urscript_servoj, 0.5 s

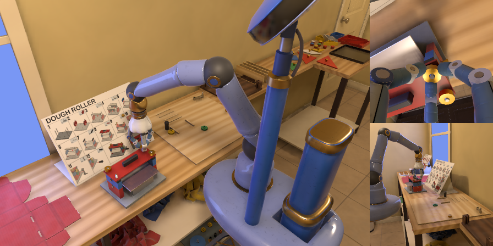R joints -60 23 -32 100 14 60 165, 427 260 131, 0 0 -100, -78 -62 0, 20, tips 0 -17 145, 15 10 145, -17 9 146. Torso joints 517. Base. Camera -398 738 909, 62 -53 -58, -65 -76 -1
servoj([-1.0531, 0.4087, -0.5525, 1.7536, 0.2434, 1.0446, 2.8823])
rq_move(219)
set_thumb([0.000, -0.017, 0.145])
set_index([0.015, 0.010, 0.145])
set_middle([-0.017, 0.009, 0.146])
set_torso([0.517])
set_base([0.000, 0.000, 0.0000])

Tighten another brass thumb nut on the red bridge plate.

servoj([-1.0550, 0.4065, -0.5538, 1.7513, 0.2410, 1.0486, 2.8904])
rq_move(211)
set_thumb([0.000, -0.020, 0.146])
set_index([0.018, 0.011, 0.146])
set_middle([-0.019, 0.011, 0.147])
set_base([0.000, 0.000, 0.0001])
